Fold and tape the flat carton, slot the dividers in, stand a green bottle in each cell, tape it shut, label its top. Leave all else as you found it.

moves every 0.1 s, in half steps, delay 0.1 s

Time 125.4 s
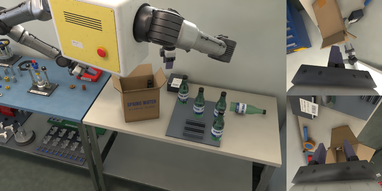C541 R531718564496600500516500401051e581654500 L429718548582558501531456584000e331637544

R615504519e526478480
R569502511
R522502504
hold
hold
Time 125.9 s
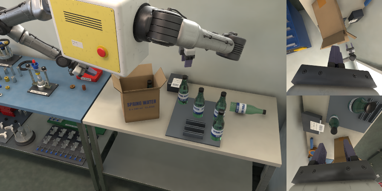C541 R554718568496600500516500401051e587649496 L429718548582558501531456584000e331637544

hold
hold
R498500500
hold
R498500500
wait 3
R502544500
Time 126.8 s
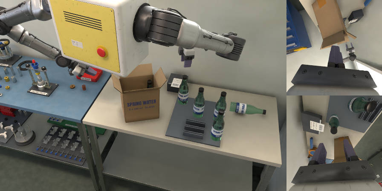C541 R554719567496600500516500401051e587649496 L429718548582558501531456584000e331637544

R502586500
R498590500
R500568502
R502550500
R500542498
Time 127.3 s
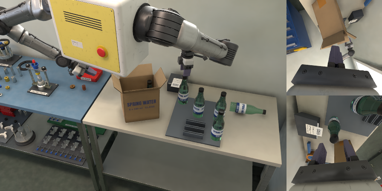C541 R554736568496600499516500401051e580657497 L429718548582558501531456584000e331637544

R500538500e485510509
R500534502
R500520502
hold
hold
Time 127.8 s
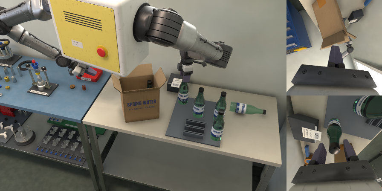C541 R554745568496600500516500401051e576661499 L429718548582558501531456584000e331637544

R502498498500500500460
R502500498500500500460
R500500500500500500460
hold
R500500500500500500460
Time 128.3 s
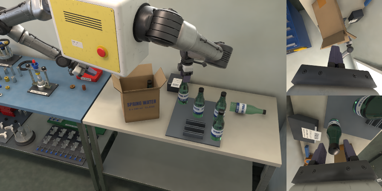C541 R554745568496600500516500401045e576661499 L429718548582558501531456584000e331637544

R500500500500500500460
hold
R500500500
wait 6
R502500500
hold
hold
R502468500
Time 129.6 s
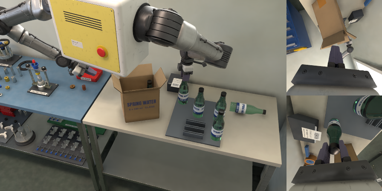C541 R554745568496600500516500401029e576661498 L429718548582558501531456584000e331637544

R502434500
R502400504
R500380504e545448491
R500374504e542444495
R500374504e536446497
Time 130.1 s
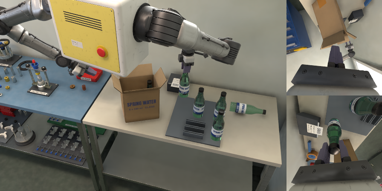C541 R554727567497600499516500401029e584653496 L429718548582558501531456584000e331637544

R500374502e532446496
R500376502e528446500
R500378502e524448502
R494382500e520448505
R480398493e516456503
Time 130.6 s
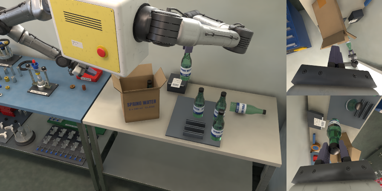C541 R554694567497600499516500401029e593639495 L429718548582558501531456584000e331637544

R463418483e508470507
R438444469500500500500e501486508
R419466462e493500514
R403484453e487510519
R398494448e480516525
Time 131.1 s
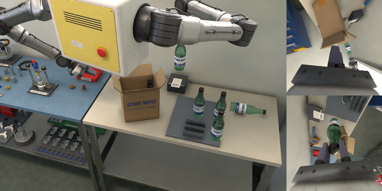C541 R541675561497600499516500401029e594632498 L429718548582558501531456584000e331637544

R396498448e472524532
R394498448e465526540
R394498446e459526545
R402498449e454524547
R440496469
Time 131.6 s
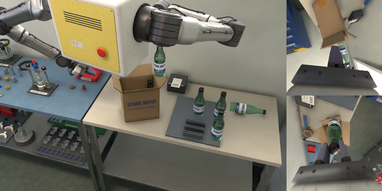C541 R513675546497600500516500401029e585639507 L429719548582558501531456584000e331637544

R481496491
hold
hold
hold
hold
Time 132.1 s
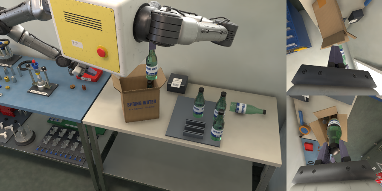C541 R505675542497600499516500401029e581641511 L429718548582558501531456584000e331637544

hold
R500496502
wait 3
R502536502
R504576502
R502594498
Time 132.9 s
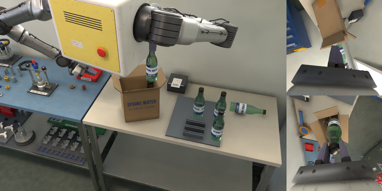C541 R505680542497600500516501401029e581642510 L429718548582558501531456584000e331637544

R502594500
R502596500e490540477
R500594498e489536481
R502582498e487532483
R500572500e487528485
